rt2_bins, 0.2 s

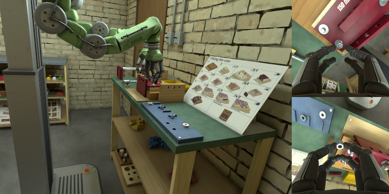R 482 -132 981, 15 1 -99, -37 93 -4, 12, tips 18 -14 146, 18 13 146, -18 5 146, -18 -6 145. L 491 90 975, -19 -7 -98, -69 -70 18, 24, tips 18 20 147, 18 -20 147, -18 -20 147, -18 20 146. Base. Camera 92 -975 1153, 37 88 -29, 93 -36 8

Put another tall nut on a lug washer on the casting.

0 140 143 134 132 118 76 255 128 128 128 128 128 128 128 128 128 128 128 128 128 128 128 128 128 128 207 128 128 128 128 128 128 128 128 128 128 128 128 128 128 128
